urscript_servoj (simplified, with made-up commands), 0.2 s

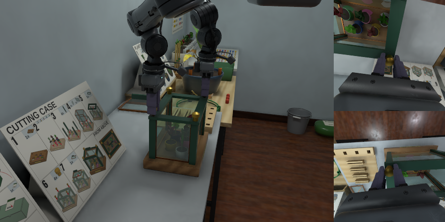R joints 92 -7 -136 122 -47 -21 -151, 215 -35 213, 0 1 -100, -1 100 1, 25. L joints 66 39 -96 106 -74 -24 146, 382 176 212, 0 0 -100, 16 99 0, 25. Torso joints 657. Base. Camera 244 1056 571, 10 -92 -38, -99 -12 3
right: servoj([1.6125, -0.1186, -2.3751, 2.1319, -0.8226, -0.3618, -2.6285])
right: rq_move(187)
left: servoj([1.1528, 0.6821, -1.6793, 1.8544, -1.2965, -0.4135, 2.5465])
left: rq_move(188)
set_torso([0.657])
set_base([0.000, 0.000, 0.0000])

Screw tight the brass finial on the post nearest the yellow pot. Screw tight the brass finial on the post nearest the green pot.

right: rq_move(255)
left: rq_move(255)
